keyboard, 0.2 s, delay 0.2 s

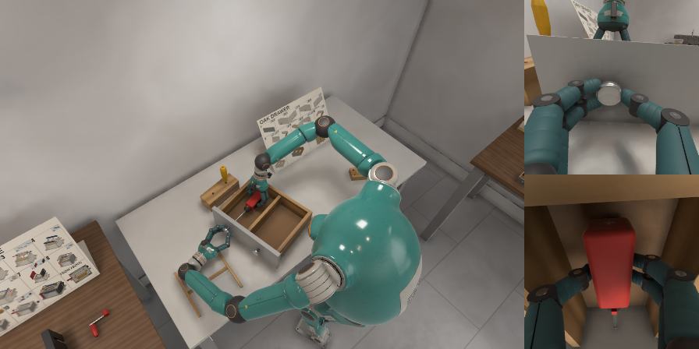R -51 1341 853, -16 97 -20, 78 0 -62, 35, tips 0 -26 144, 12 26 146, -12 26 146. L -182 1337 684, 62 3 78, 78 -1 -62, 20, tips 0 18 143, 12 -20 145, -12 -18 145. Base. Camera 1403, -1 80 60, 100 2 0

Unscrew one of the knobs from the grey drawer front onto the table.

R> x14 L> x15
